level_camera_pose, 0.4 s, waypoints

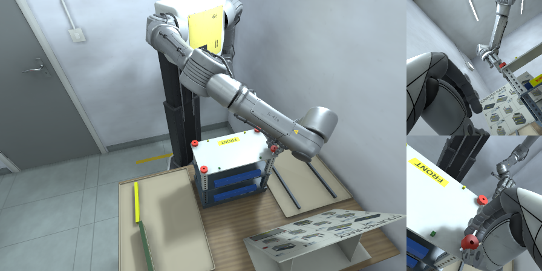R 249 583 514, 0 100 1, -28 -1 96, 18, tips 16 32 134, 26 66 135, 7 66 135, -11 47 60. L 240 709 902, 17 42 -89, -8 91 41, 19, tips 12 -8 134, 22 -42 120, 5 -43 116, -11 -41 115. Base. Camera 871, -2 71 71, 100 2 0
R562646379500600501472499596018t500500500i500500500m500500500r500500500 L560677475517542411492591541019t500500500i500500500m500500500r500500500 B500500500

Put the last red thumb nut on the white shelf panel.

R562647378500600501473499596003t499516495i498491497m500493497r500499500 L560677475517542411493591541019
